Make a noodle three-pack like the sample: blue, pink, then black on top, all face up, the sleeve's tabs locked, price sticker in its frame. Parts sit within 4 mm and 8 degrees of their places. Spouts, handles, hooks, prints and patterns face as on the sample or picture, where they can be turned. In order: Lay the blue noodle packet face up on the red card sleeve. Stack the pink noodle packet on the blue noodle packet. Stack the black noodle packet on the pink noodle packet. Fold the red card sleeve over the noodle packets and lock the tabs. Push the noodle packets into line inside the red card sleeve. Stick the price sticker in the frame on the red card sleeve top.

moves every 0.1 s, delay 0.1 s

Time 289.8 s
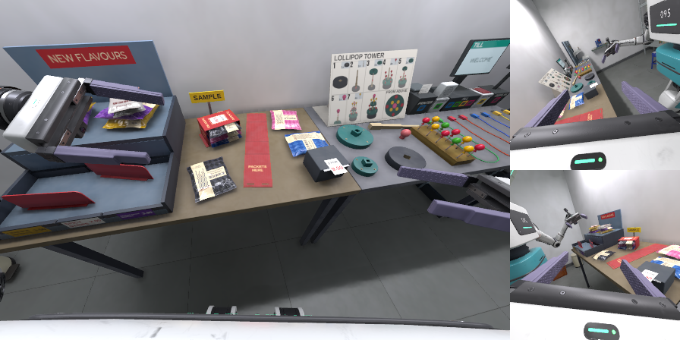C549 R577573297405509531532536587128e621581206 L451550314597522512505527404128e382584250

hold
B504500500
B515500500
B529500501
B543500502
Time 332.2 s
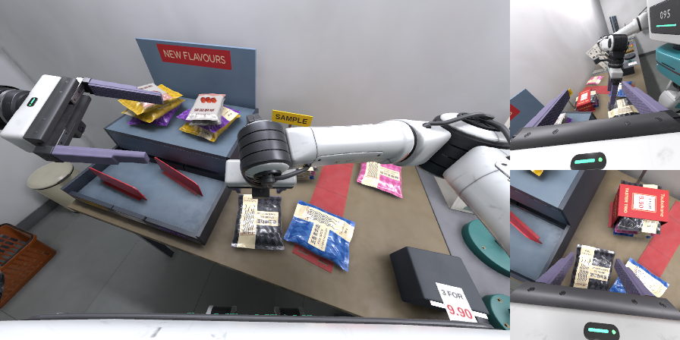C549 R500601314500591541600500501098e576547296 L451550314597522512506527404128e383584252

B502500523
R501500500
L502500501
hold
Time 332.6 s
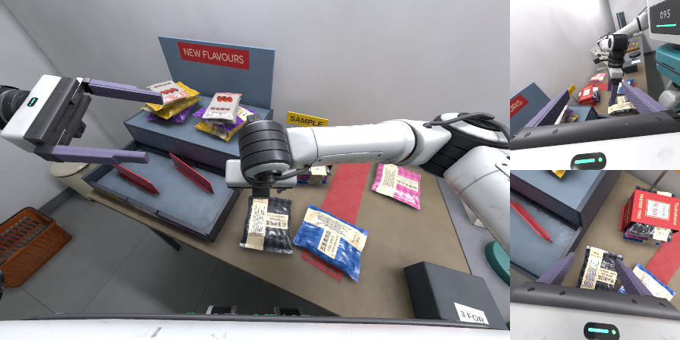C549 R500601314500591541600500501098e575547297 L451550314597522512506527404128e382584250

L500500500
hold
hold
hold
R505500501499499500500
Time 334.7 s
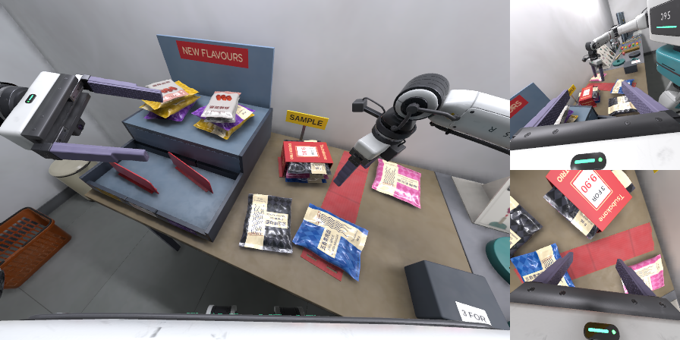C549 R575605332502599515583490554105e623541265 L451548314597522512505527404128e382583251

R554504513495488497500
R554503512494487498500
R553503512494487498500
R553503513495488498500
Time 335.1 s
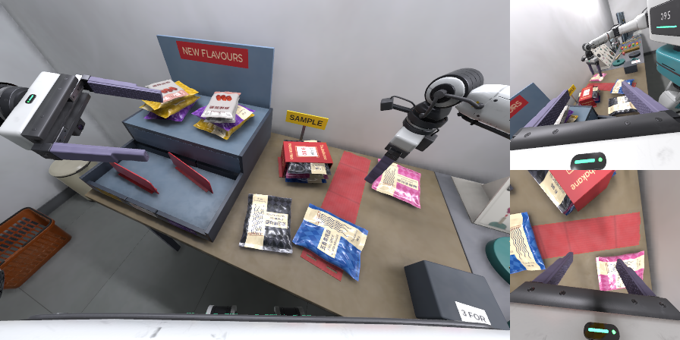C549 R599607338503600507572493570105e624541263 L451548314597523512506527404128e382584251

R552503513495489498500e491495514
R546503511495490498500e488496517
R537502509496491498500
R525502506498494498500
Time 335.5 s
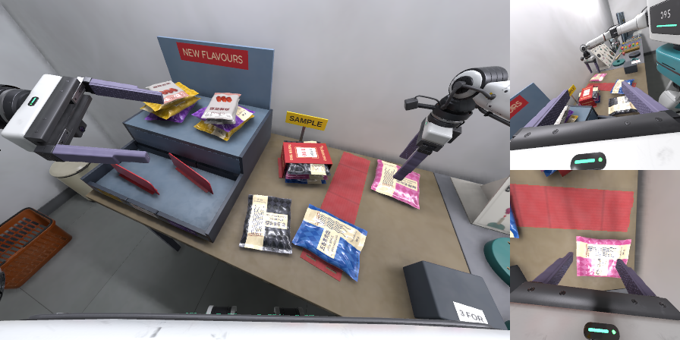C549 R619609342504600499560498580105e620541269 L451549314597522512506527404128e382584250

R515501505499496498500
R507500503
hold
hold
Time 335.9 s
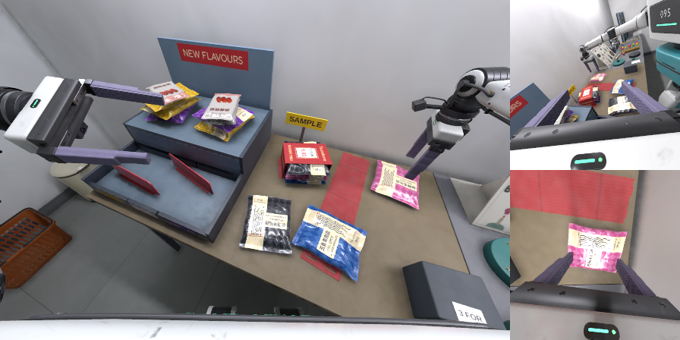C549 R629610345506600496553500585105e617542273 L451550314597522512505527404128e382584250

R500504500
R500510500
R501519500
R502526500
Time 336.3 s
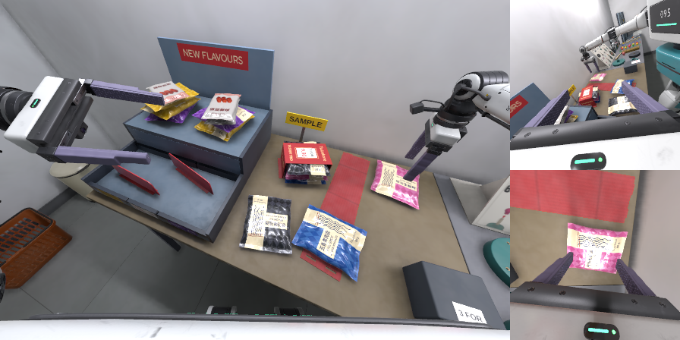C549 R629613345506600496553500585105e617542273 L451550314597522512505527404128e382584250

R502530500
R501530499
R500527500501501500500
R500522500
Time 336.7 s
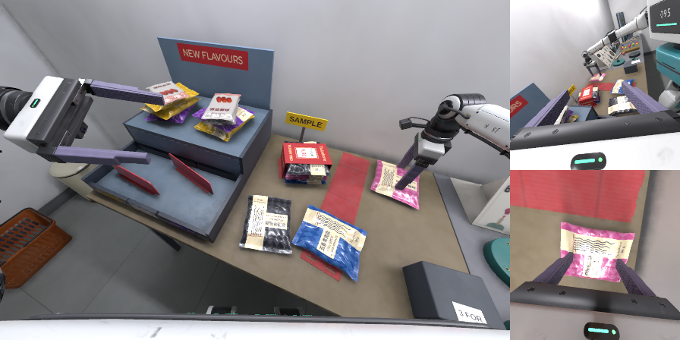C549 R630626344506600496553500585105e616547273 L451550314597523512505527404128e382584250

R500516501
R500512500
R500508500
hold
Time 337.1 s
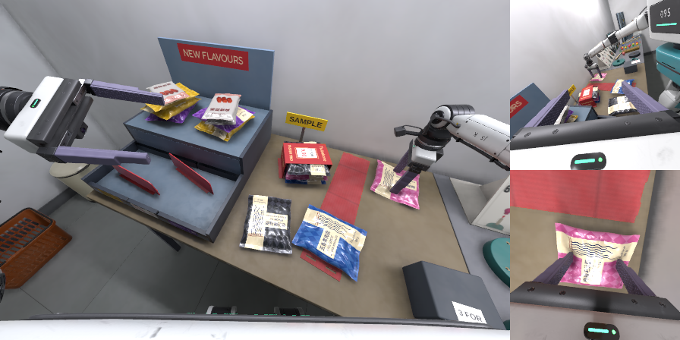C549 R630632345506600497554499584105e615550274 L451550314597522512505527404128e382584250

R500504499499500500490
R500504499499500500490
R500503499500500500490
R500503499500500500490
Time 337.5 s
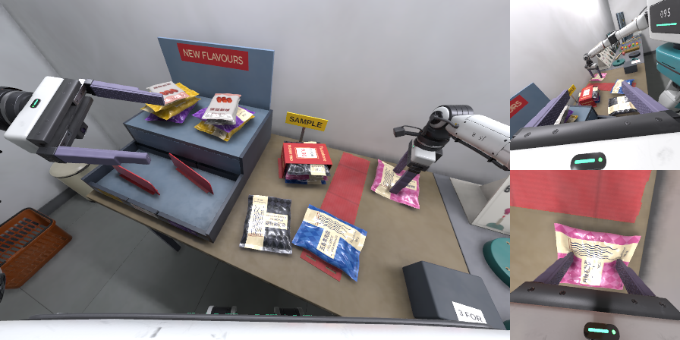C549 R630632345506600497554500584096e614551274 L451550314597522512505527404128e382584250

R501503500500500500490
R501502500500500500490
R500502499500500500490
R500502499500500500490
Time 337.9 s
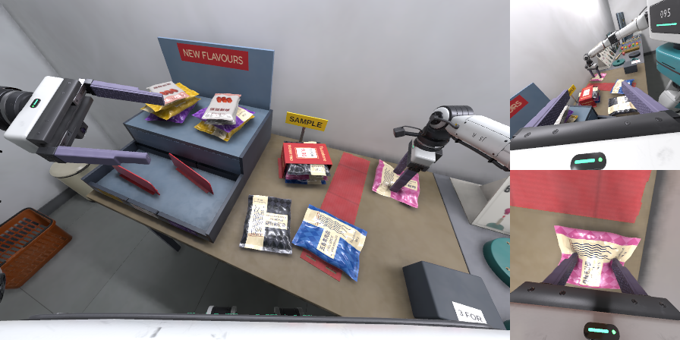C549 R630632345506600497554499584077e614551274 L451550314597522512505527404128e382584250

R500502499499500500492
hold
hold
hold
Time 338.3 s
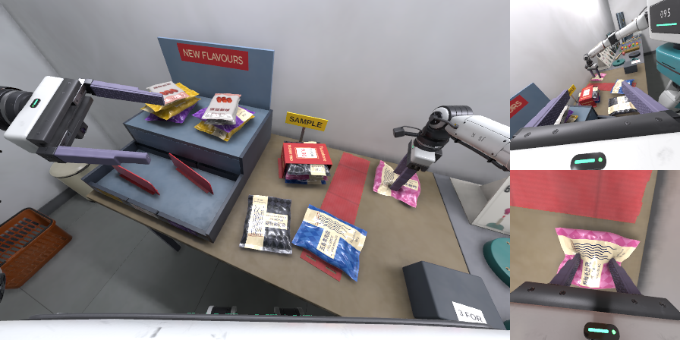C549 R630632345506600497554500584069e614551274 L451550314597522512505527404128e382584250

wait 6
R500496500
R500490499
R499480498500501500500
R496471497501503500500
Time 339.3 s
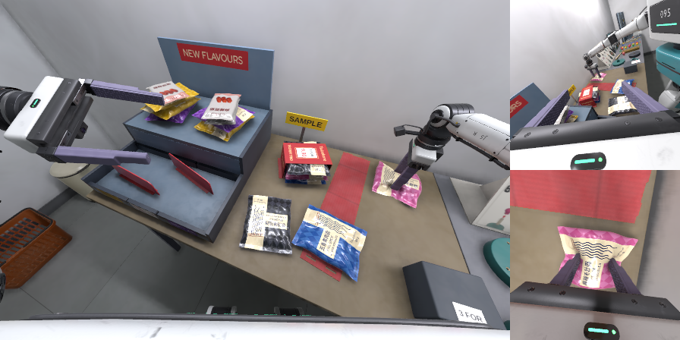C549 R630631344506600496554500584069e615550274 L451550314597523512505527404128e382584250

R487469492500507500500
R479473485500512500500
R470483478500518501500
R463492473499522501500
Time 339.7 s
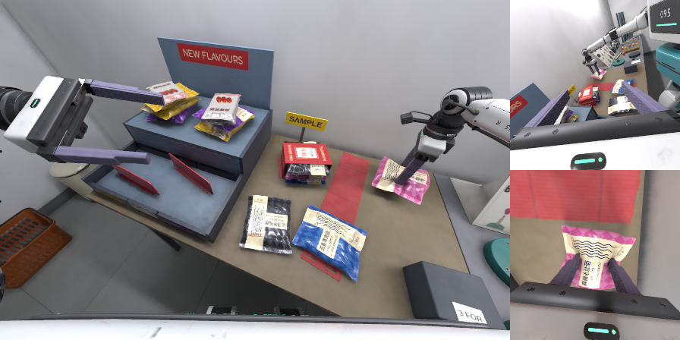C549 R624618341506600497562499578069e620545268 L451550314597522512505527404128e382584250

R459498472499524501500
R457500471499525501500
R457500471499525501500
R457500471500525501500
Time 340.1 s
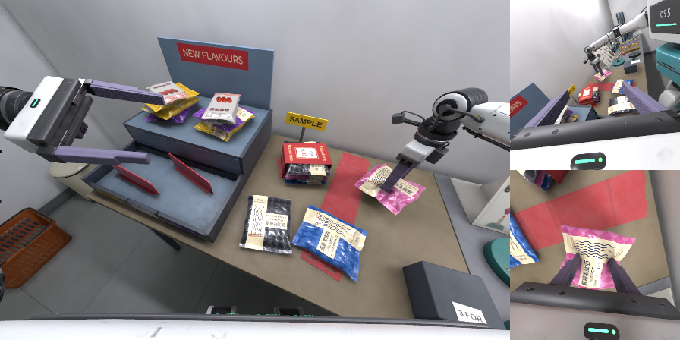C549 R607616329504600495586499551069e626544260 L451550314597522512505527404128e382584250

R457501471500524501500e504498493
R457501471499524501500
R459500472499524501500
R460500473499524501500
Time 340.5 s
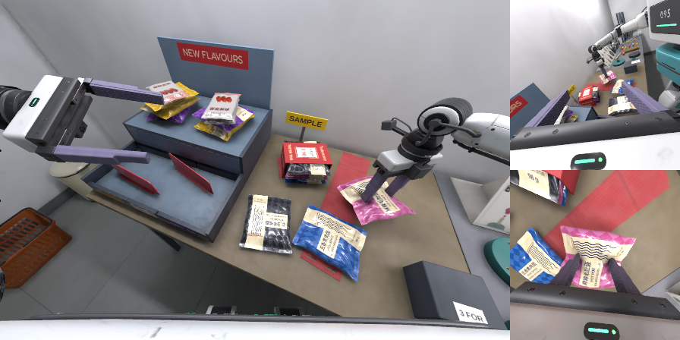C549 R589616316502600494599499517069e628544256 L451550314597522512505527404128e382584250

R460500474499523501500
R461501474499522501500
R463501475500522500500
R464500476500521500500
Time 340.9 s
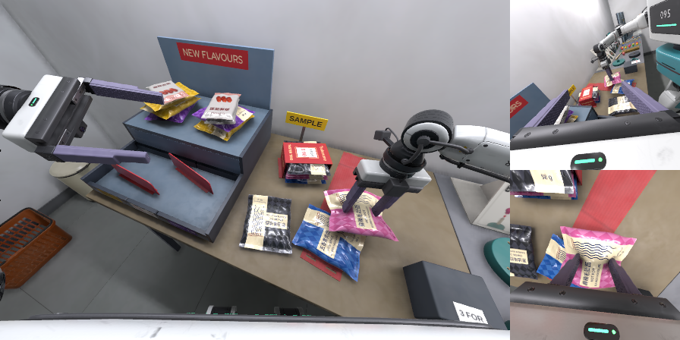C549 R571616304499600494598500482069e627545257 L451550314597522512505527404128e382584250

R466499478499519501500
R471500481499517501500e494500511
R479500486500513501500
R488500492500508500500
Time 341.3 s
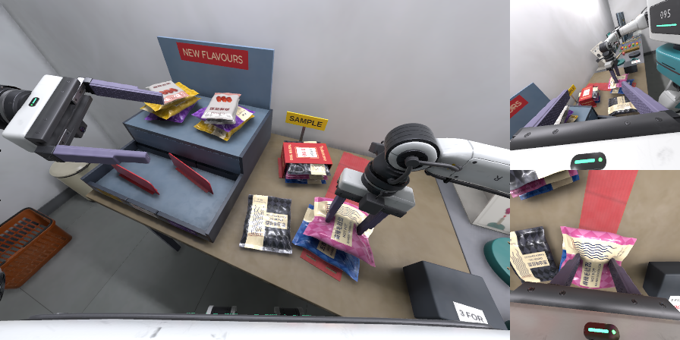C549 R558616295497600494590500457069e624546262 L451550314597523512505527404128e382584250

R495500496
R499500499499501500500
hold
R500500500
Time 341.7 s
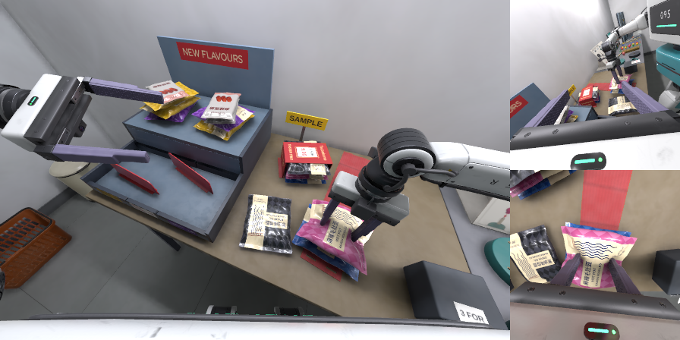C549 R553616292497600494585500448069e623546264 L451549314597523512505527404128e382584250

hold
hold
R500504500
R500508500500500501500
R499512500
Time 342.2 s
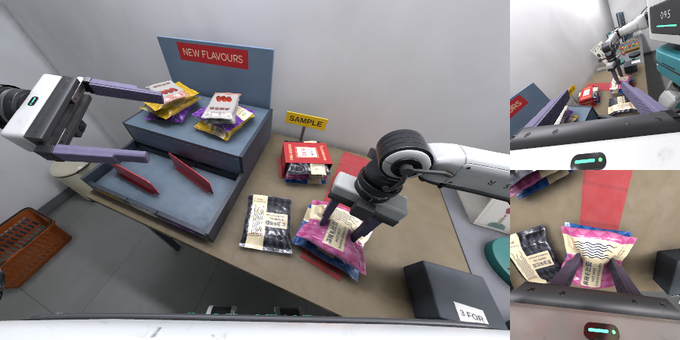C549 R553617292497600494585500448069e623546264 L451549314597523512505527404128e382584250

R499513500
R499512500
R500508500500500500515
R500504500
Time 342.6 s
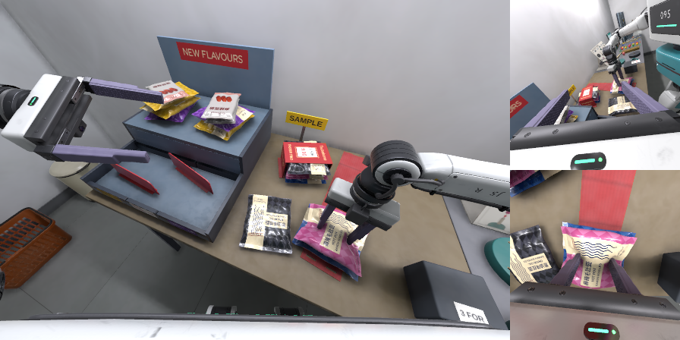C549 R553623292496600494585500448069e623548263 L451549314597523512505527404128e382584250

hold
hold
R500500500500500500514
hold
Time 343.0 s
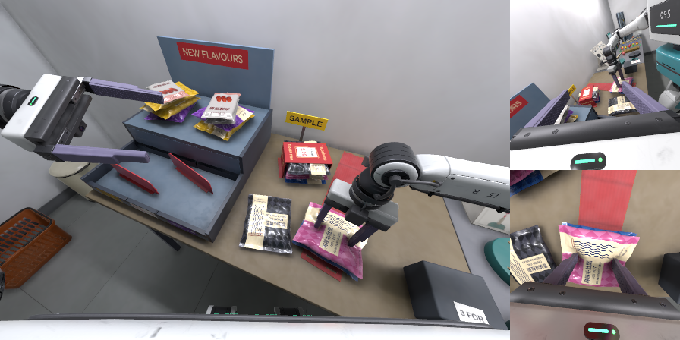C549 R553623292496600494585500448095e623549263 L451549314597523512505527404128e382584250

hold
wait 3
R500495500
R500488500
R500478500
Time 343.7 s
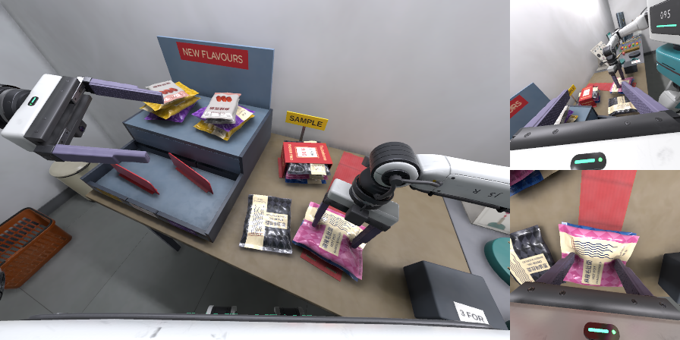C549 R553622292496600494585500448098e623549263 L451549314597523512505527404128e382584250

R500469499
R500466500
R501467500
R500475500
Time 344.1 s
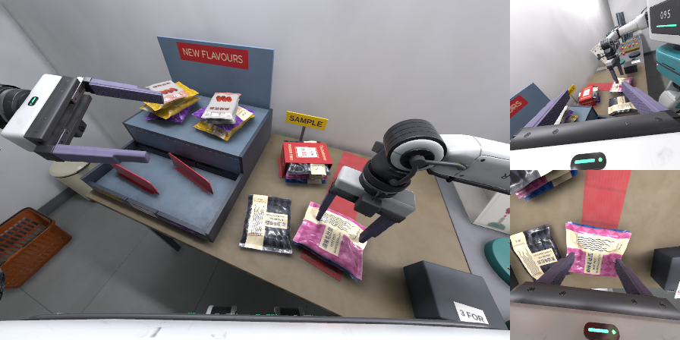C549 R553610292496600494585500448098e624544263 L451549314597522512505527404128e382584250

R500485500
R500494500
R500498500
hold
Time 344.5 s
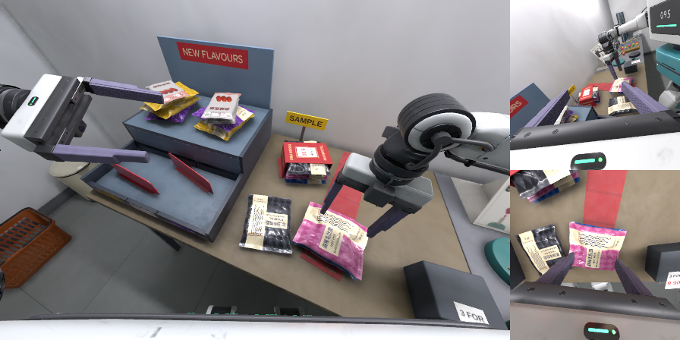C549 R553602291496600494585500448098e624542264 L451549314597522512505527404128e382584250

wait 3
B500500499
B500500492
B500500480
L501500500 B500500465
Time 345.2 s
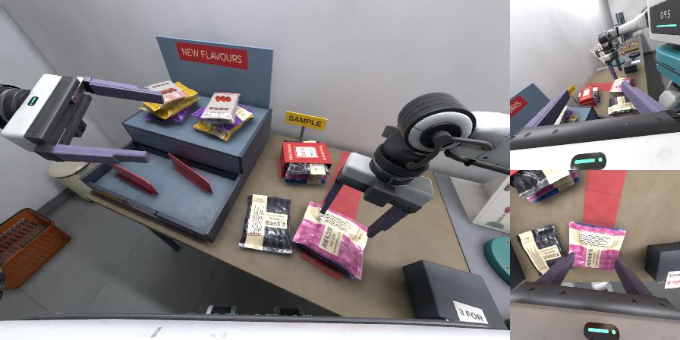C549 R553602292496600494585500448098e624542264 L451549314597522512505527404128e382584250

B500500452
R501500499 B500500442
L501500500 B500500435
B500500430
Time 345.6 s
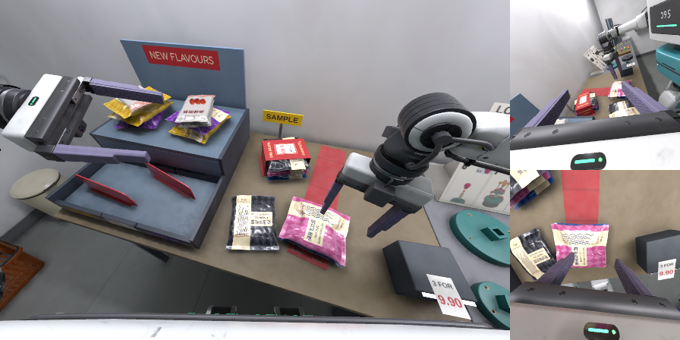C549 R553602291496600494585500448098e624542264 L451549314597522512505527404128e382584250

B500500429
B500500431
L500500500 B500500435
B500500443
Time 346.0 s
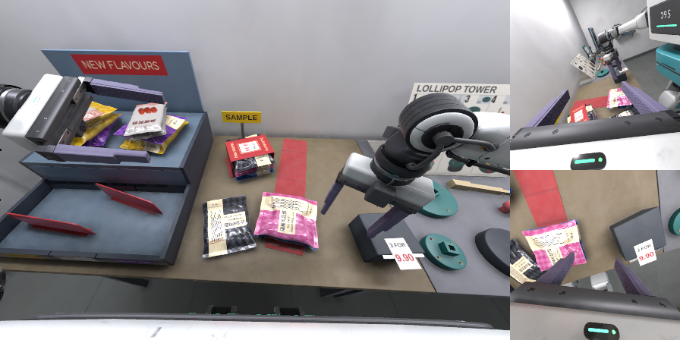C549 R553602291496600494585500448098e624542263 L451549314597523511505527404128e382584250

B500500453
B500500466
L499500500 B500500480
R499500501
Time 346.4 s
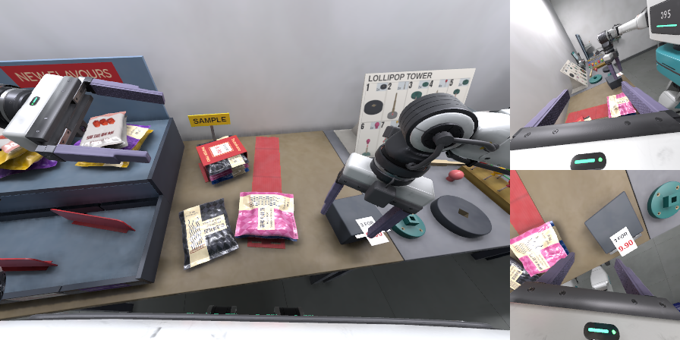C549 R553602291496600494585501448098e624542263 L451549314597523512505527404128e382584250

L498500500
hold
hold
hold
